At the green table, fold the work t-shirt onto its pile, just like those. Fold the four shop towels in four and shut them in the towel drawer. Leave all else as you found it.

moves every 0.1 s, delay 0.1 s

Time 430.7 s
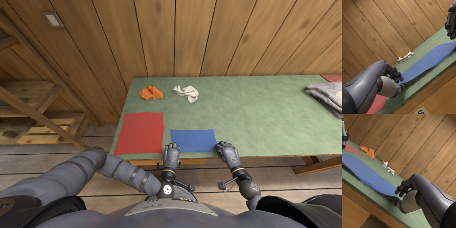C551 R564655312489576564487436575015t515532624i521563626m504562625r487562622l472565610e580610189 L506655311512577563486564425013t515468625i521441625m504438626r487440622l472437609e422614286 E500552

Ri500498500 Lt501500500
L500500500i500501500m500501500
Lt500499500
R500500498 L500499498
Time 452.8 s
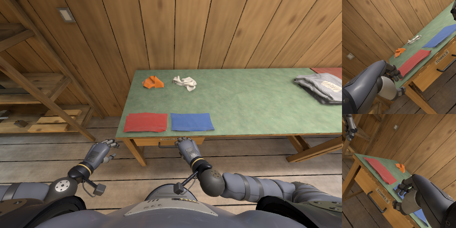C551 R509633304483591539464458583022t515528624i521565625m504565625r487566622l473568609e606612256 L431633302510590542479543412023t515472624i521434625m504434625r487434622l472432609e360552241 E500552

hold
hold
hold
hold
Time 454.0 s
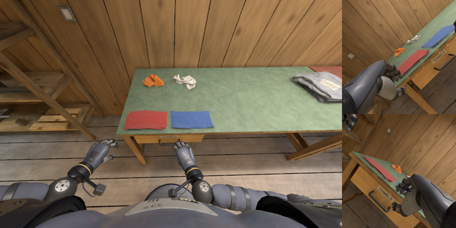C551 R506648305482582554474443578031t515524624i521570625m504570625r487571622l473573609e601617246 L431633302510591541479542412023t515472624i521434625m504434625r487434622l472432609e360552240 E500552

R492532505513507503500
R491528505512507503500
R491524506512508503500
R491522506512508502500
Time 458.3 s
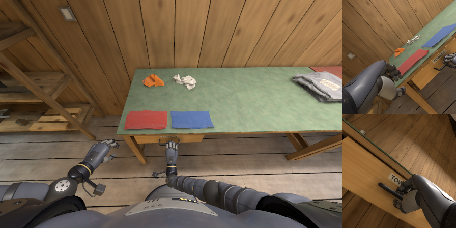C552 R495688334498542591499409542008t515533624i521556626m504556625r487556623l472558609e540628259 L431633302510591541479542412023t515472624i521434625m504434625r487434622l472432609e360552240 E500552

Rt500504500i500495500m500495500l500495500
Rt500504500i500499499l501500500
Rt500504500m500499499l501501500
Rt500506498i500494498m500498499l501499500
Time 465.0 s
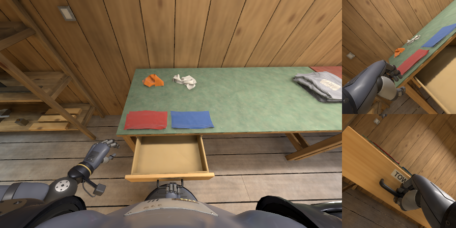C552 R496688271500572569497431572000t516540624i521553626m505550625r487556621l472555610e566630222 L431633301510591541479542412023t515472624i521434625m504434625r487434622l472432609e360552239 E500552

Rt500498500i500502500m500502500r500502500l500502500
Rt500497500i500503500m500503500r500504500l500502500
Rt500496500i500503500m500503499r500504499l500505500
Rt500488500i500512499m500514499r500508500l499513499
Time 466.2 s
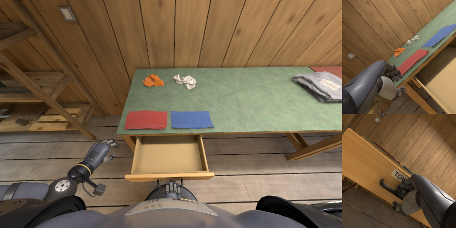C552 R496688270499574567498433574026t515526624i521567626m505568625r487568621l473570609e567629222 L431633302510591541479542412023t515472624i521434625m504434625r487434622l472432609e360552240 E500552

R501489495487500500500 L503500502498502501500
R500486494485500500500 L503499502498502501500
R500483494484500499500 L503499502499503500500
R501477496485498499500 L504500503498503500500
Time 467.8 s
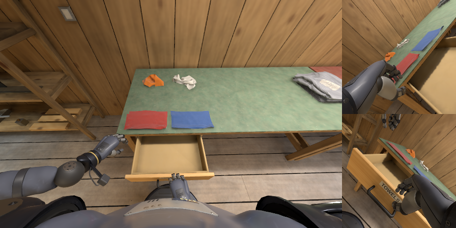C551 R502662269493596526471473592026t515526625i521567626m505568625r487568621l473570609e594621226 L440633307514593533463535414023t515472624i521434625m504434625r487434622l472432609e360556243 E500552

L500501501
hold
hold
hold
R507493509498494500500t500492499i500508499m499507500r500508500l499507500 L507500503499504500500t500509500i500491500m500491500r500491500l500490500
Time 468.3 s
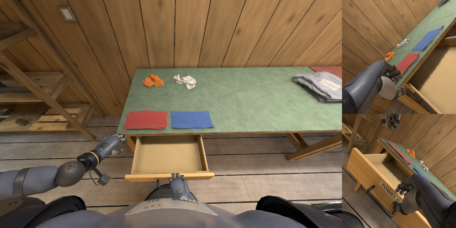C552 R502662269493596526471473592026t515526625i521567626m505568625r487568621l473570609e594621226 L440633308514594533463535414023t515472624i521434625m504434625r487434622l472432609e360556243 E500552

R513487517496487499500t500491499i500509499m499509500r500509500l500509500 L514500507498507501500t500511500i500489500m500489500r500490500l500489500
R517485524496484499500t500492500 L519499510497509502500i500491500r500491500
R518487527497484499500m500503500 L521499511497510502500
R517488530498484499500 L521498510497510501500
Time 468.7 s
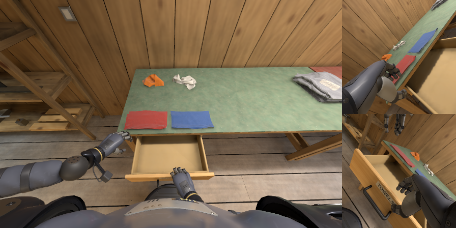C551 R506658275490597521458477588042t515519624i521575625m504576625r487576621l473578609e602617234 L445633310515595529455533417042t515481624i521425625m504425625r487425622l472422609e361559246 E500552

R517488532498484498500e528471542 L521498509497511501500
R517488533497484498500e526468542 L522499509497511502500
R517489534497485498500e523465539 L524500511497511503500
R516488536497485498500 L525500511497511503500
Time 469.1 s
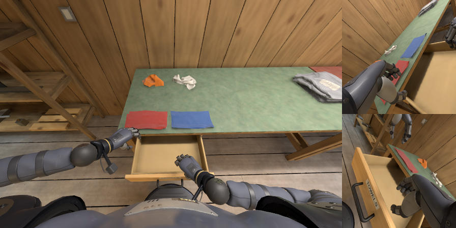C551 R514653288489598515438481576044t515517625i521576625m504576625r487577621l473579609e615605251 L454633314517596522442528424044t515483624i521424625m504424625r487424622l472422609e363565253 E500552

R515487537497484498500 L524500511497512502500
R515486538497484498500 L524499510497512502500
R515486539498485498500 L525499510498512503500
R515487541498486498500 L525500510498512503500
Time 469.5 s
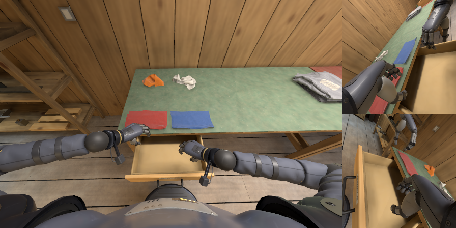C552 R520648303489599509421486560044t515517625i521576625m504576625r487577621l473579609e622589266 L464633318517597515429522434044t515483624i521424625m504424625r487424622l472422609e367570266 E500552

R513488539498487498500 L524500509498511503500
R508491525499491499500 L515499506498507502500
hold
L500500499
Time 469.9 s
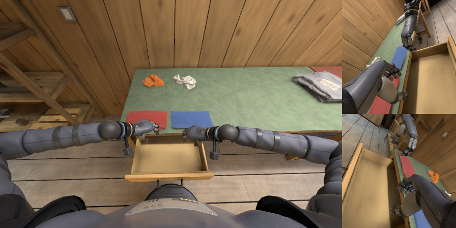C552 R525643318491599505411489545044t515517625i521576625m504576625r487577621l473579609e623577276 L473633321514599510419517445044t515483624i521424625m504424625r487424622l472422609e373570278 E500552

hold
hold
hold
L500500501
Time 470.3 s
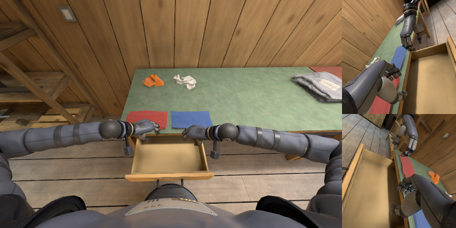C551 R525643318491599505411489545044t515517625i521576625m504576625r487577621l473579609e623577277 L474633322514599510418517445044t515483624i521424625m504424625r487424622l472422609e373571279 E500552

R500500500
L499500500
hold
hold
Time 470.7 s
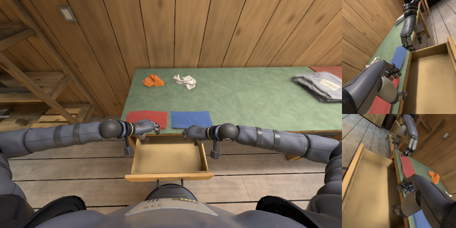C551 R525643318491599505411489545044t515517625i521576625m504576625r487577621l473579609e623577276 L473633322514599510419517445044t515483624i521424625m504424625r487424622l472422609e373570278 E500552

hold
R505496517499495498500 L512500505499505501500e509496517
R510491535499489497500 L523500510499510502500
R512490546499487497500 L531500514498512503500
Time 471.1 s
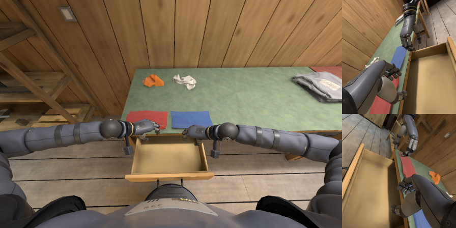C551 R526643320492600504410491542044t515517625i521576625m504576625r487577621l473579609e623575279 L475633322514599509417516447044t515483624i521424625m504424625r487424622l472422609e374570281 E500552

R511493546499487498500 L533501515498512504500
R508495545499488498500 L535501516499513504500
R506496544500488498500 L537502517499512503500
R504500542500489498500 L539504519499511503500
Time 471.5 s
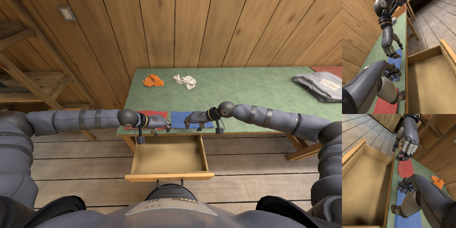C552 R531639342495600501403495523044t515517625i521576625m504576625r487577621l473579609e615571291 L490634329509599504407510465044t515483624i521424625m504424625r487424622l472422609e391567301 E500552

R504503540500490498500 L539508521499511503500
R504505538500491498500 L539511522499510503500e546498528
R504506535500493499500e474504521 L538512522500509503500
R503507532500494499500 L537513522500508502500
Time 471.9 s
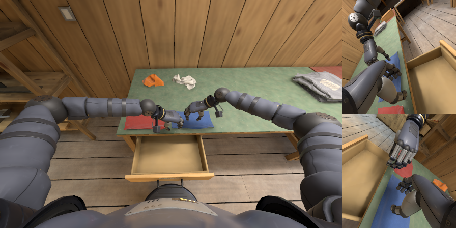C552 R532640356497600500401497510044t515517625i521576625m504576625r487577621l473579609e607573298 L505637337506600501403506477044t515483624i521424625m504424625r487424622l472422609e406566310 E500552

R502508531501494498500 L537515521500508502500
R501510529501495498500 L536516521500507502500
R501511528500496499500 L535516522500507502500
R501512524500497499500 L532515521501506501500
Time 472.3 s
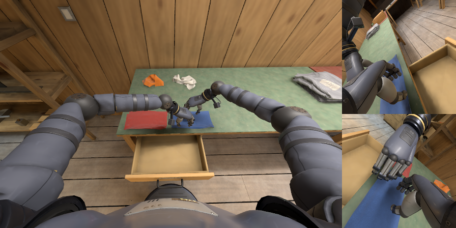C552 R533644370499600500400499502044t515517625i521576625m504576625r487577621l473579609e594576306 L521643346502600500401502489044t515483624i521424625m504424625r487424622l472422609e426572316 E500552

R501510520501498499500 L528513518501505501500
R501508514501498499500 L520510513501503501500
R500505510 L513507509501502500500
L506503505
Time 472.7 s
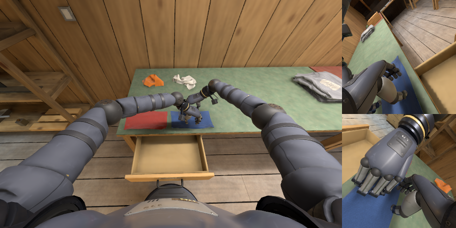C552 R534648378500600500400500497044t515517625i521576625m504576625r487577621l473579609e581578311 L532649353500600499400500497044t515483624i521424625m504424625r487424622l472422609e444578316 E500552

R499500502
R500500500 L500500500
hold
hold
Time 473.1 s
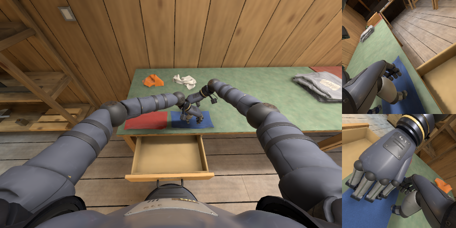C552 R534649380500600500400500497044t515517625i521576625m504576625r487577621l473579609e579578312 L534650355500600500400500498044t515483624i521424625m504424625r487424622l472422609e447579315 E500552

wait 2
R500500499 L499499499
hold
L500499500
hold
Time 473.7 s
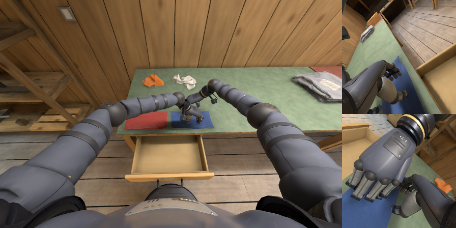C552 R534649380500600501400500497044t515517625i521576625m504576625r487577621l473579609e579578312 L534649354500600500400500497044t515483624i521424625m504424625r487424622l472422609e446579316 E500552

hold
R500503500 L500503500
R499507500 L500507499
R499512500 L500511498
R499514500 L500513498500500501500
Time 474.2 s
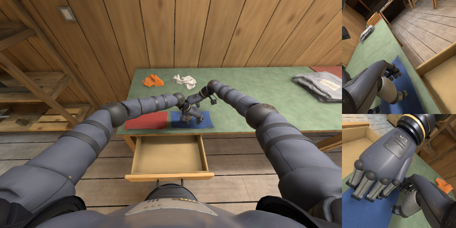C552 R534651380500600501400500497044t515517625i521576625m504576625r487577621l473579609e578579312 L534651354500600500400500497044t515483624i521424625m504424625r487424622l472422609e447580315 E500552

R500514500499500500500 L500513499
R500512500 L500512499
R499509500 L500509499e503502499
R499506499 L500506499
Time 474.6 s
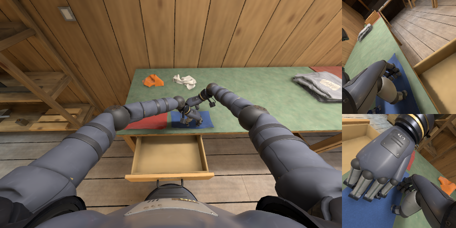C552 R534657380500600499400500497044t515517625i521576625m504576625r487577621l473579609e573581312 L534657354499600500400499497044t515483624i521424625m504424625r487424622l472422609e448583314 E500552

R500503500
hold
hold
Rt500506500i500497501m500496501r500496500l499497500 Lt500495500i500503500m500503500r500505500l500504500
